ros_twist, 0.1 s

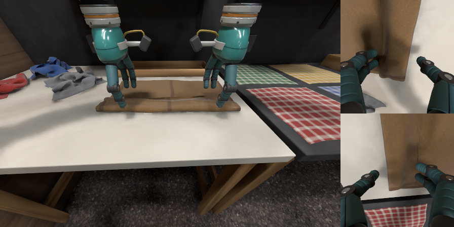R 467 -143 56, 6 0 -100, 100 -2 6, 71, tips 0 -45 145, 12 43 147, -12 43 147. L 481 105 55, 6 -1 -100, -100 0 -6, 76, tips 0 47 146, 12 -46 147, -12 -46 147. Base. Head -3 40. Camera 192 -4 212, 77 -4 -64, -5 -100 0

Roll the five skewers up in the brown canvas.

right_twist: {linear: {x: -0.056, y: 0.015, z: -0.001}, angular: {x: 0.00, y: 0.00, z: 0.00}}
right_gripper: {position: 0.071}
right_thumb: {thumb_x: 0.000, thumb_y: 0.000, thumb_z: 0.000}
right_index: {index_x: 0.000, index_y: 0.000, index_z: 0.000}
right_middle: {middle_x: 0.000, middle_y: 0.000, middle_z: 0.000}
left_twist: {linear: {x: -0.053, y: 0.002, z: 0.004}, angular: {x: 0.00, y: 0.00, z: 0.00}}
left_gripper: {position: 0.077}
left_thumb: {thumb_x: 0.000, thumb_y: 0.000, thumb_z: 0.000}
left_index: {index_x: 0.000, index_y: 0.000, index_z: 0.000}
left_middle: {middle_x: 0.000, middle_y: 0.000, middle_z: 0.000}
cmd_vel: {linear: {x: 0.051, y: -0.011}, angular: {z: 0.00}}
head: {pan: 0.00, tilt: 0.00}
